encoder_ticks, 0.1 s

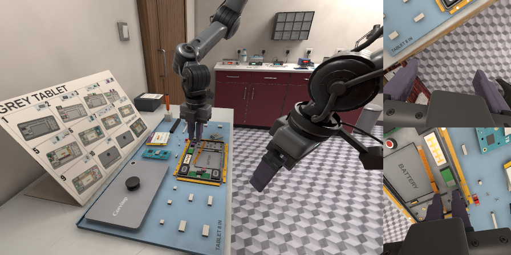R joints 24 16 -72 78 -58 -59 55, 287 -35 68, 2 -3 -100, 94 -35 3, 18. L joints -57 20 -3 122 -24 -46 -12, 109 214 138, 18 -21 -96, -77 -64 0, 94. Torso joints 727. Base. Camera 254 511 395, 7 -88 -47, -100 -8 -1
2318,2225,1225,2938,1389,1375,2669,18,1398,2270,2012,3435,1779,1521,1916,94,727,0,0,2048

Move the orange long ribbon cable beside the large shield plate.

2314,2203,1206,2948,1369,1350,2661,18,1398,2270,2012,3434,1780,1522,1915,94,727,0,0,2048
